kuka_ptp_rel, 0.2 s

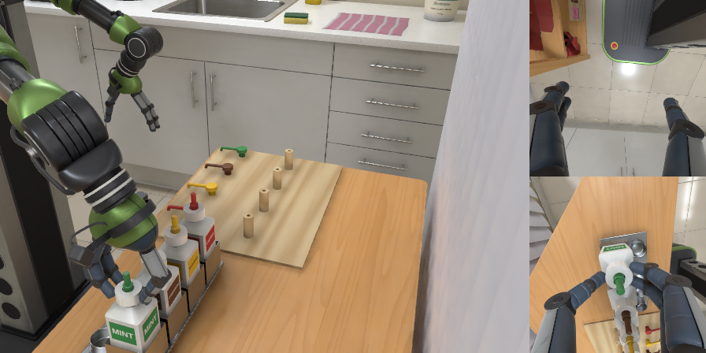R joints 29 13 71 19 -53 147, 540 -445 912, -7 1 -100, -100 6 7, 31, tips 0 -24 145, 12 24 146, -12 24 147. L joints 1 -33 96 0 -103 -1, 122 222 820, 0 0 -100, -100 0 0, 126, tips 0 75 145, 12 -74 147, -12 -74 147. Torso joints 825. Base. Camera 873 -877 1394, -27 82 -50, 95 32 1

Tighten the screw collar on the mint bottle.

R: PTP_REL {A1 1.05, A2 1.18, A3 -1.68, A4 6.45, A5 -4.71, A6 -13.91}
R: GRIP(37.2)
R: SET_thumb({thumb_x 0.0, thumb_y -2.6, thumb_z 0.2})
R: SET_index({index_x 0.0, index_y 3.1, index_z 0.2})
R: SET_middle({middle_x 0.0, middle_y 4.0, middle_z 0.3})
